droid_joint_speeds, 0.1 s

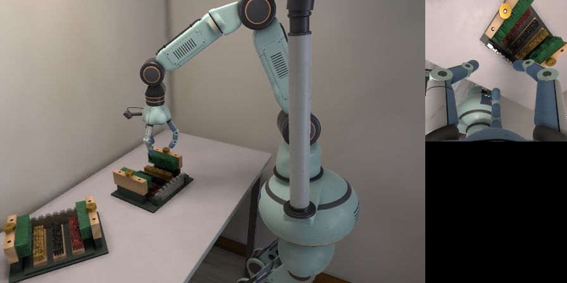R joints -25 12 108 -5 53 113, 395 186 234, 0 -1 -100, 8 -100 1, 70, tips 0 -43 146, 37 21 146, -37 21 146. Torso joints 276. Base. Camera -184 966 714, 39 -81 -44, -90 -44 2

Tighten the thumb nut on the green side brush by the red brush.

done
